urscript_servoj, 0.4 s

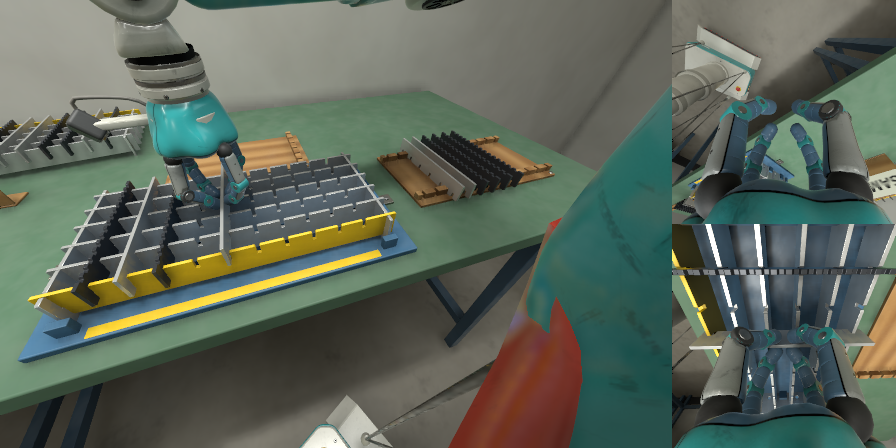R joints 65 37 -70 101 -109 88 -35, 425 -127 71, 2 -2 -100, 33 -94 3, 12, tips 0 -13 121, 14 0 121, 0 12 121, -11 0 119. L joints 106 84 -121 119 -80 60 119, 381 370 165, 0 0 -100, 30 95 0, 27, tips 0 21 123, 20 0 123, 0 -20 123, -20 0 123. Torso joints 530. Base. Head -44 44. Camera 135 -57 268, 52 -50 -69, -70 -72 0
servoj([1.1282, 0.6523, -1.2214, 1.7714, -1.9067, 1.5418, -0.6030]) # right
rq_move(230) # right
set_thumb([0.000, -0.013, 0.121]) # right
set_index([0.014, 0.000, 0.121]) # right
set_middle([0.000, 0.012, 0.121]) # right
set_ring([-0.011, 0.000, 0.119]) # right
servoj([1.8555, 1.4694, -2.1077, 2.0834, -1.4005, 1.0482, 2.0755]) # left
rq_move(200) # left
set_thumb([0.000, 0.021, 0.123]) # left
set_index([0.020, 0.000, 0.123]) # left
set_middle([0.000, -0.020, 0.123]) # left
set_ring([-0.020, 0.000, 0.123]) # left
set_torso([0.530])
set_base([0.000, 0.000, 0.0000])
set_head([-0.7693, 0.7675])

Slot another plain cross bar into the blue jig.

servoj([1.1266, 0.6539, -1.2148, 1.7619, -1.8872, 1.5416, -0.6171]) # right
rq_move(225) # right
set_thumb([0.000, -0.013, 0.123]) # right
set_index([0.016, 0.000, 0.123]) # right
set_middle([0.000, 0.013, 0.123]) # right
set_ring([-0.015, 0.000, 0.123]) # right
rq_move(199) # left
set_middle([0.000, -0.020, 0.124]) # left
set_base([0.000, 0.000, 0.0002])
